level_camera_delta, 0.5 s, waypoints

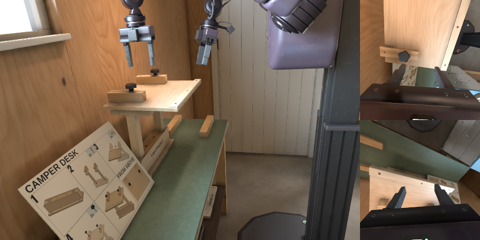R 71 180 1056, -29 94 -19, 22 -13 -97, 70. L -150 143 933, 0 100 0, 98 0 -21, 70. Base. Camera 609, -3 37 93, 100 9 0

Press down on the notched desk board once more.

R510560510500500499442 L500500500500500500500 B500500500
